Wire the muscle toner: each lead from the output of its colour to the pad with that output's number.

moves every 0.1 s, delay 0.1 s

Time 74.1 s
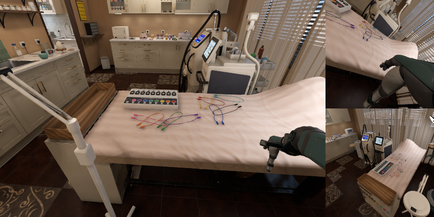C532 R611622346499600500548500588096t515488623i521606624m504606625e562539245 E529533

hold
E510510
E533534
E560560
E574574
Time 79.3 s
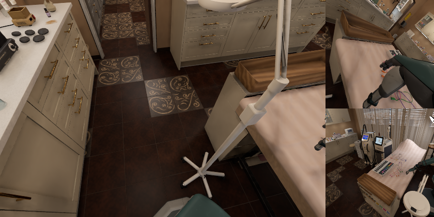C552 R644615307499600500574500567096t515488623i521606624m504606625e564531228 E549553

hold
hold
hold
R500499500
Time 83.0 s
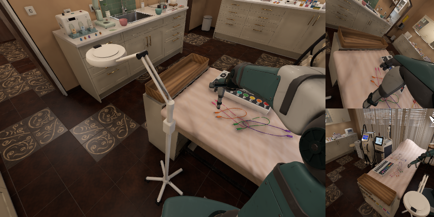C546 R555617381499600500510500600096t515488623i521606624m504606625e550534269 E506546

E380482
E409487
E443492
hold
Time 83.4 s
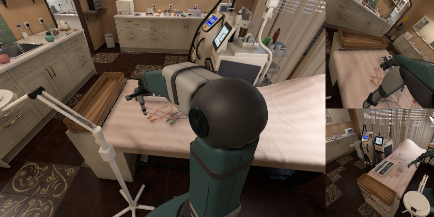C541 R463619384499600500453500588096t515488623i521606624m504606625e520535288 E472541

hold
hold
hold
hold
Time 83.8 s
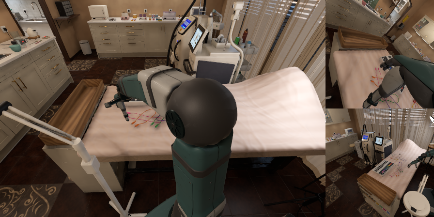C540 R453619381499600500447500585096t515488623i521606624m504606625e516536289 E469541

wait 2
Ri499500500m500496500
Ri497500500m500476497
Ri496500500m501449480
Ri495500500m502445456
Rm502465456
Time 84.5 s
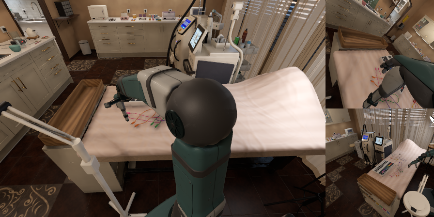C540 R453619381499600500447500585090t515488623i519606624m504580621e516536289 E469541

Rm501487473
hold
Rm500499495
hold
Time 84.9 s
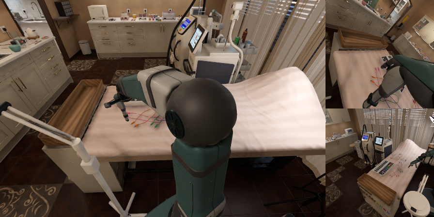C540 R453619381499600500447500585072t515488623i515605624m506544579e516536289 E469541

hold
hold
R500508506500501500500t500507502i500488502
R501517512500502500500t500512501i500483498
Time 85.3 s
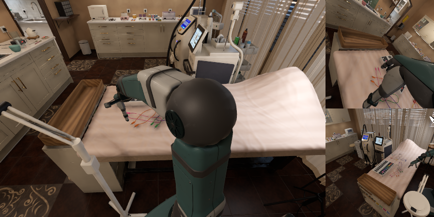C540 R453619381499600500447500585072t515488623i515605624m506544575e516536289 E469541

R501527519500504501500i500485496
R502533524500505501500t500510499i500487487
R502537527499505501500t500509495i501488485
R501539528500505501500t500512488i501489488
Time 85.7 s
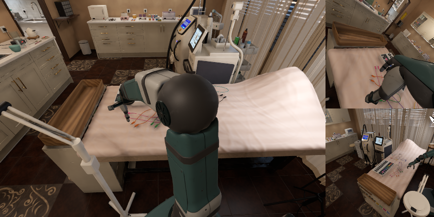C540 R453632390498600499452500588046t515502624i515583616m506544575e510539301 E469541

R502541528500505501500t500512483i501490494
R502540528500505501500t501510487i501492499
R503540529500505501500t501511493
R503540529500505502500t501510498
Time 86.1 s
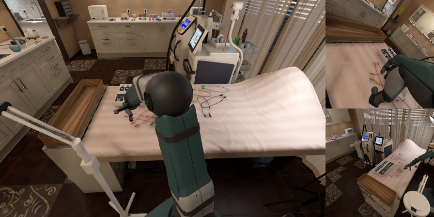C540 R453647400497600498458501591027t516515609i517571608m506544575e505545313 E469541

R503540529500505502500t500505498i501494498m500500499
R502540529500504501500t500500499i500499500
R502540528500504501500t500500499
R502540528501504502500t500501500i500499500
